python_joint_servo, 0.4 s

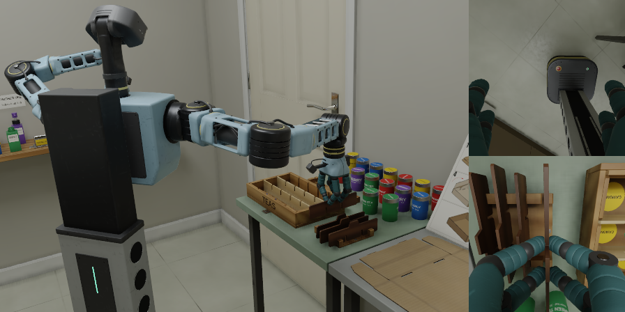R joints 93 125 -98 112 -93 85 118, 228 -569 94, 1 1 -100, 65 76 1, 0, tips 19 -7 130, 19 7 131, -19 7 131, -19 -7 131. L joints 139 63 -111 125 -59 98 -30, 346 221 293, 0 0 -100, 0 -100 0, 112, tips 19 66 131, 19 -66 131, -19 -66 131, -19 66 131. Torso joints 665. Base. Camera -1005 -790 649, 87 37 -31, 37 -93 -7
right.servo_j([1.620, 2.183, -1.714, 1.962, -1.630, 1.480, 2.061])
right.gripper.move(0.000)
right.move_thumb(0.019, -0.007, 0.130)
right.move_index(0.019, 0.007, 0.131)
right.move_middle(-0.019, 0.007, 0.131)
right.move_ring(-0.019, -0.007, 0.131)
left.servo_j([2.432, 1.104, -1.934, 2.181, -1.028, 1.706, -0.526])
left.gripper.move(0.112)
left.move_thumb(0.019, 0.066, 0.131)
left.move_index(0.019, -0.066, 0.131)
left.move_middle(-0.019, -0.066, 0.131)
left.move_ring(-0.019, 0.066, 0.131)
torso.move(0.665)
base.move(0.000, 0.000, 0.000)

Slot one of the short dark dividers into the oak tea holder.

right.servo_j([1.657, 1.998, -1.647, 2.075, -1.581, 1.596, 2.358])
right.move_thumb(0.019, 0.012, 0.119)
right.move_index(0.019, -0.023, 0.111)
right.move_middle(-0.019, -0.022, 0.111)
right.move_ring(-0.019, 0.022, 0.111)
left.servo_j([2.429, 1.107, -1.936, 2.186, -1.033, 1.701, -0.525])
torso.move(0.667)
